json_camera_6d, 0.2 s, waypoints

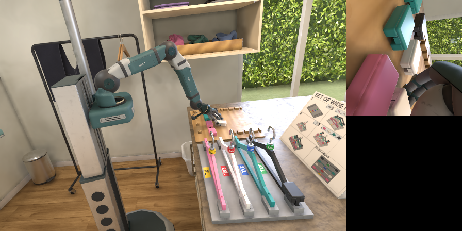R 311 46 1276, 66 75 4, 40 -40 83, 38, tips 15 18 125, 21 71 126, 4 71 125. Base. Camera 603, -10 -91 -39
{"arm": {"position": [0.311, 0.046, 1.276], "rotation": [-0.634, 0.530, 0.564, 0.402, -0.397, 0.825], "gripper": 0.038, "thumb": [0.015, 0.018, 0.125], "index": [0.021, 0.071, 0.126], "middle": [0.004, 0.071, 0.125]}, "base": [0.000, 0.000, 0.000]}

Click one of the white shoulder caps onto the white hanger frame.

{"arm": {"position": [0.308, 0.023, 1.265], "rotation": [-0.618, 0.554, 0.557, 0.389, -0.401, 0.830], "gripper": 0.023, "thumb": [0.015, 0.026, 0.124], "index": [0.021, 0.065, 0.125], "middle": [0.004, 0.069, 0.125]}, "base": [0.000, 0.000, 0.000]}
